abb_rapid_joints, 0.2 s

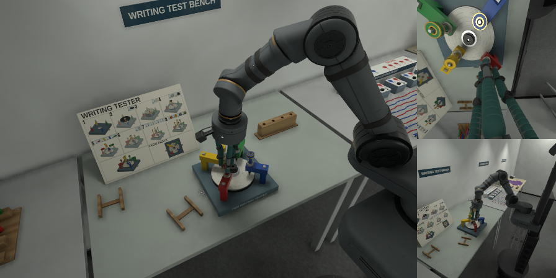R joints -12 -34 28 105 -15 50 85, 484 300 170, 7 3 -100, -77 -63 -7, 24. Torso joints 785. Base. Camera -19 559 786, 70 -28 -66, -43 -90 -7
MoveAbsJ [-11.9,-33.9,28.0,105.3,-15.0,49.6,85.0], vmax, fine, tool0;
g_MoveTo 24.4;
Set_torso [785.0];
Set_base [0.0,0.0,0.0];

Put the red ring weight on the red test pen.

MoveAbsJ [-11.9,-34.0,28.4,105.8,-14.8,48.5,85.4], vmax, fine, tool0;
g_MoveTo 19.0;
Set_base [0.0,-0.1,0.0];
